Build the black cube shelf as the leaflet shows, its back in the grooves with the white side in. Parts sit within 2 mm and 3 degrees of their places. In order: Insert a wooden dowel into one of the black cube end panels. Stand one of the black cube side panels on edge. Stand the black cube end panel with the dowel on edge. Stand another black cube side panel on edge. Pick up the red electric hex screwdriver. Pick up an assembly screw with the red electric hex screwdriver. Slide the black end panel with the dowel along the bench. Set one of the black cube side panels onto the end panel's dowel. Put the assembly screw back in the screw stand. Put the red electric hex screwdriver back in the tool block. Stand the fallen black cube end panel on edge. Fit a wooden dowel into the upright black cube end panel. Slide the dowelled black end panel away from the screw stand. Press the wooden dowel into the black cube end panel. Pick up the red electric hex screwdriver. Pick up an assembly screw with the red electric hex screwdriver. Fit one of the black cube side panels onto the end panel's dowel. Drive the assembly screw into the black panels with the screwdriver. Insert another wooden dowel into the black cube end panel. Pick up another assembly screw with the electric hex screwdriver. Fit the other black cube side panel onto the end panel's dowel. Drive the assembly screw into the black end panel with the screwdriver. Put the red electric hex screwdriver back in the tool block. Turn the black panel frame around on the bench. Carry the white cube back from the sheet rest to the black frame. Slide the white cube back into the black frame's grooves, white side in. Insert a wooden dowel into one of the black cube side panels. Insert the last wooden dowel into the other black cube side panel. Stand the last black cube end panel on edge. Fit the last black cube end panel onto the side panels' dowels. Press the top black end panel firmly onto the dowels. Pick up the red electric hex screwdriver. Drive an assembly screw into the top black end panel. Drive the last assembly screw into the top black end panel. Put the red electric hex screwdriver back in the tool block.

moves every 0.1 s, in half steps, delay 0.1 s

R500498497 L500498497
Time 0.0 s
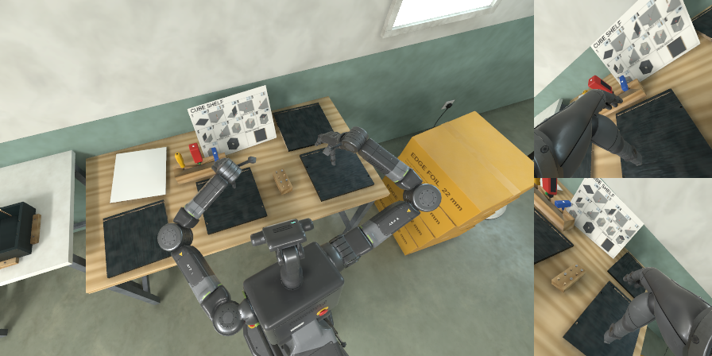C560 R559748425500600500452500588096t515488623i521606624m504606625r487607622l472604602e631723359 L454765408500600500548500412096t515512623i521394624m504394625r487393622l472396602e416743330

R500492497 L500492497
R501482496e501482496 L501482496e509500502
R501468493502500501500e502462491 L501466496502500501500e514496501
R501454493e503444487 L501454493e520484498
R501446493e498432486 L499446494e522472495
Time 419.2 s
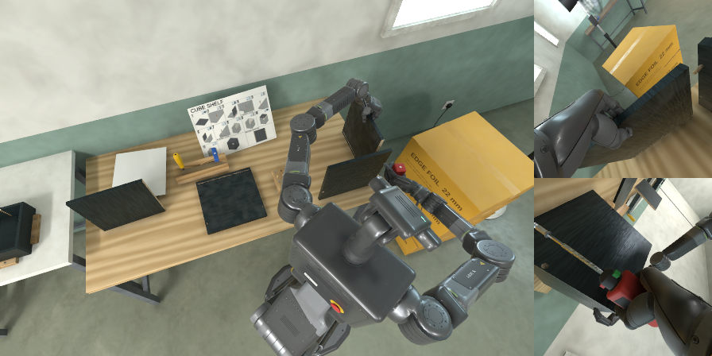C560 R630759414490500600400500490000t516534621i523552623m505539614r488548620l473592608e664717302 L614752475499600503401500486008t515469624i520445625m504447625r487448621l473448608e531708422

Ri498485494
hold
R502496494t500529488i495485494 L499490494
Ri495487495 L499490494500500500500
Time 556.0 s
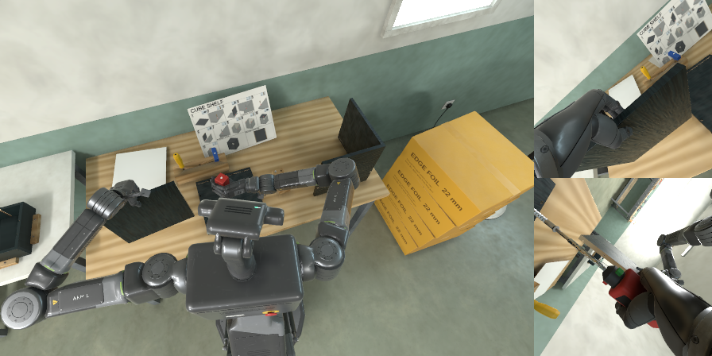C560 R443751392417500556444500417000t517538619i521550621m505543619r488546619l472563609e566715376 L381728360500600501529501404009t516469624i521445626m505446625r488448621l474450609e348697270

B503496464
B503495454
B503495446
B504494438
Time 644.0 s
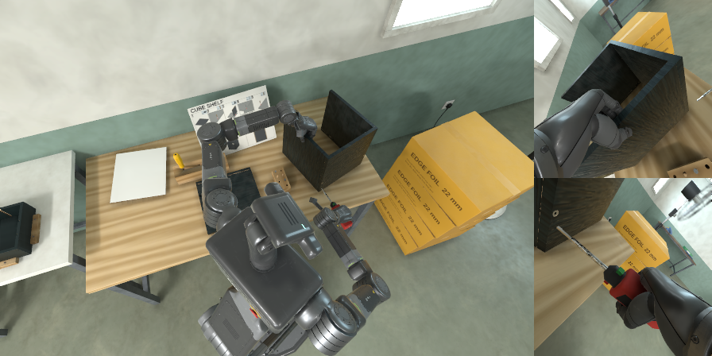C560 R580811376513599504583487554000t517539619i520552622m505543619r489546619l471560609e586760288 L541755449500600499406499465009t514469624i520444626m502448624r488451621l473449608e445714418

Ri500479491r500499500l501497499 Lt498479493i500512495m501504498r500501500
Lt500501500i500499500m500499500r500499500
Ll500499500
Lt500501500i500498500m500498500r500498500l500498500
Lt500500499i500498500m500498500r500497500l500497500
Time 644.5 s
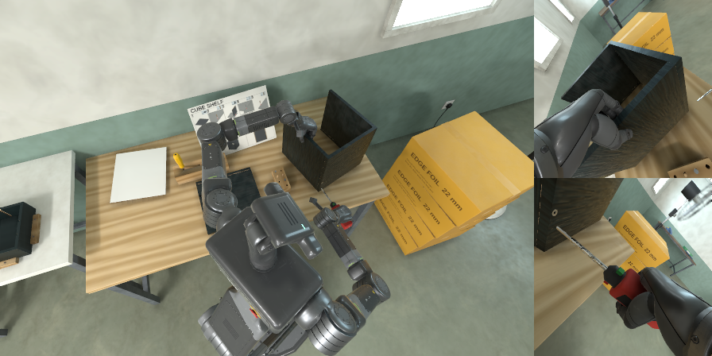C560 R580811376513599504583487554000t517539619i520553623m505543619r489546620l472560609e586760288 L541755449500600499406500465013t514472625i520442626m502446624r488450621l473449608e445714418

Ri500478490r500499499l500499500 Lt501502499i500496500m499496500r500496500l500495500
L500498497t501505499i500492499m500489500r500485500l499489501
Lt501509500i500488500m500488500r499479502l500485501
Lt500507501i501488500m502488501r500484501l499486501
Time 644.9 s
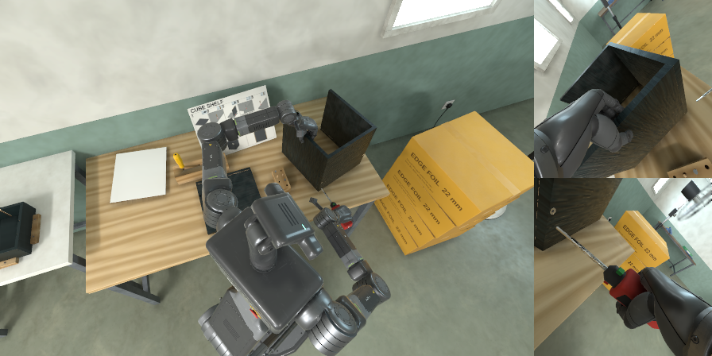C560 R580811376513599504583487554000t517539619i520553623m505543619r489546619l472560609e586760288 L541755449500600499406500466018t514474624i520439626m502443624r488446621l473445608e445714418

Lt500503501m501490501r500491500l500489500
Lm501494501r500496499l500491500
hold
Lm501499500
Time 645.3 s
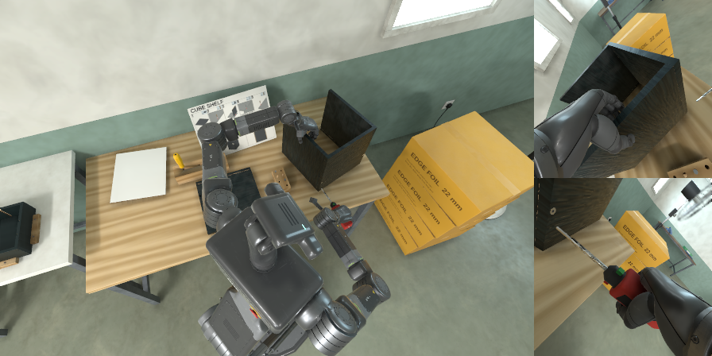C560 R580811376513599504583487554000t517539619i520553623m505543619r489546619l472560609e586760288 L541755449500600499406500466040t515481625i521426626m503428625r488427622l473428609e445714418

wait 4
Rt501527487i500477489l500498500
hold
hold
hold
R512496476 L502498494500502500500
R524492458500500497500 L506498492500504500500
R531470461497492487500 L506494489
